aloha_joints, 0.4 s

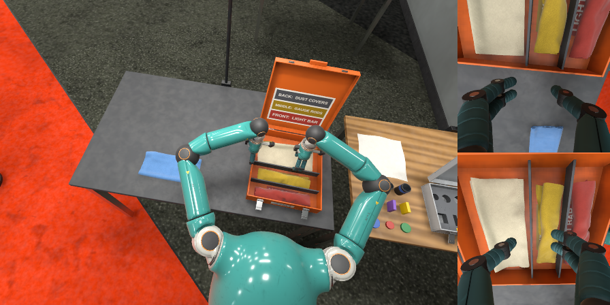R joints 129 58 -69 94 105 -103 -113, 523 -107 140, -1 -1 -100, -100 -1 1, 56, tips 0 -37 145, 12 36 147, -12 36 146. L joints 127 58 -67 95 -75 103 -111, 517 107 139, -1 -1 -100, -100 -1 1, 55, tips 0 37 145, 12 -36 147, -12 -36 147. Torso joints 317. Base. Camera -3 183 1124, 46 3 -89, 16 -99 5
[2.216, 1.018, -1.161, 1.666, -1.312, 1.793, -1.936, 0.44, 0.000, 0.037, 0.145, 0.012, -0.036, 0.147, -0.012, -0.036, 0.147, 2.249, 1.005, -1.207, 1.632, 1.836, -1.789, -1.972, 0.44, 0.000, -0.037, 0.145, 0.012, 0.036, 0.147, -0.012, 0.036, 0.146, 0.317, 0.000, 0.000, 0.000]

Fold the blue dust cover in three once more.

[2.215, 1.019, -1.161, 1.666, -1.312, 1.792, -1.937, 0.44, 0.000, 0.037, 0.145, 0.012, -0.036, 0.147, -0.012, -0.036, 0.147, 2.249, 1.004, -1.207, 1.631, 1.835, -1.790, -1.972, 0.44, 0.000, -0.037, 0.145, 0.012, 0.036, 0.146, -0.012, 0.036, 0.146, 0.317, -0.027, 0.057, -0.003]
